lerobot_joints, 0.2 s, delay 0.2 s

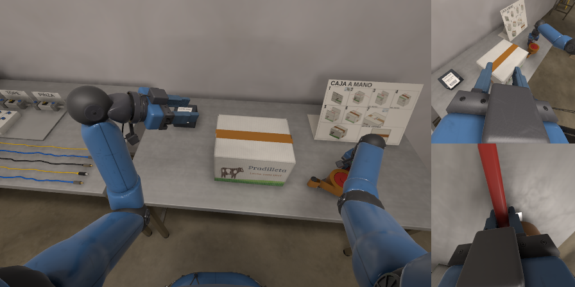R joints 36 40 47 -5 -78 28, 567 -590 34, 8 -16 -98, -89 -46 0, 26. L joints 4 29 137 57 -110 -22, 507 71 455, 47 -75 -46, -88 -46 -13, 46. Torso joints 676. Base. Head 0 52. Camera 107 -1 816, 62 0 -78, 0 -100 0
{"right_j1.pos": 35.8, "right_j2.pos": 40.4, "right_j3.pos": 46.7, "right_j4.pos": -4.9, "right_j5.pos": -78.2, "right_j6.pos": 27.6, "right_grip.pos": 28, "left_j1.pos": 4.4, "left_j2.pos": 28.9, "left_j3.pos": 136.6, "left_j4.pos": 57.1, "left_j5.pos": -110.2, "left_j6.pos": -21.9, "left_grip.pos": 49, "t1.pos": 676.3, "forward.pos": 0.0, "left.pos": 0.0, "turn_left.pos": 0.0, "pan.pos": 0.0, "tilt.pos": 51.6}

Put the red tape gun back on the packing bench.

{"right_j1.pos": 35.9, "right_j2.pos": 42.3, "right_j3.pos": 39.6, "right_j4.pos": -4.5, "right_j5.pos": -73.4, "right_j6.pos": 27.8, "right_grip.pos": 59, "left_j1.pos": 4.3, "left_j2.pos": 28.9, "left_j3.pos": 136.5, "left_j4.pos": 57.0, "left_j5.pos": -110.1, "left_j6.pos": -22.0, "left_grip.pos": 49, "t1.pos": 676.3, "forward.pos": 0.0, "left.pos": 0.0, "turn_left.pos": 0.0, "pan.pos": 0.0, "tilt.pos": 51.5}
